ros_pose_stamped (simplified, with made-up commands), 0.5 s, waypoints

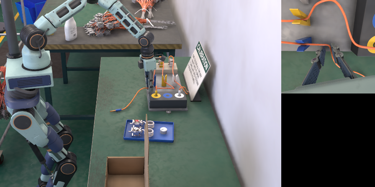R 605 -67 838, 9 -1 -100, 7 -100 2, 22. Base. Camera 90 -1841 1887, 22 83 -51, 97 -24 2
pose: {position: {x: 0.6055, y: -0.0671, z: 0.8385}, orientation: {x: 0.998, y: 0.034, z: 0.044, w: 0.009}}
gripper: {position: 0.0219}
base: {forward: 0.0000, left: 0.0000, turn_left: 0.000}

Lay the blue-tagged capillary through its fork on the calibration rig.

pose: {position: {x: 0.6050, y: -0.0566, z: 0.9249}, orientation: {x: 0.993, y: 0.090, z: 0.082, w: 0.014}}
gripper: {position: 0.0259}
base: {forward: 0.0001, left: 0.0000, turn_left: 0.000}
